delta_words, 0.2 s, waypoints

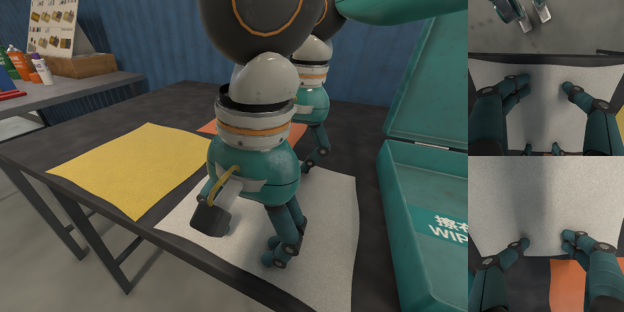R 104 224 311, -1 100 1, -88 -1 47, 50, tips 0 -35 145, 12 33 147, -12 32 147. L 16 224 147, 0 100 0, -88 0 47, 50, tips 0 34 146, 12 -33 146, -12 -32 147. Base. Head 0 34. Camera 241, 0 57 82, 100 0 0

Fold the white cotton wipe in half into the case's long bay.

R right 1 down 4 tipaway 0 close 7t500508499i500494499m500495499 L down 2 tipaway 0 close 3t500495499i500504500m500504499 B500500500
